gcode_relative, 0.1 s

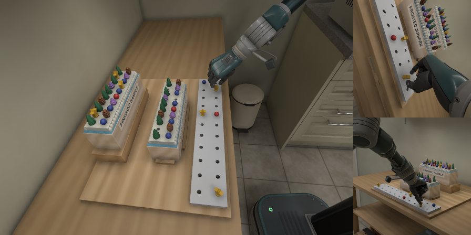R 427 -415 63, 16 -30 -94, 89 45 1, 10, tips 15 29 124, 15 64 125, 6 43 74, -10 40 67, -21 39 59. Camera 549 145 518, 7 -66 -75, -100 1 -10

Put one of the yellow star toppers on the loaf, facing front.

G91 G1 X0.1 Y0.0 Z-2.5
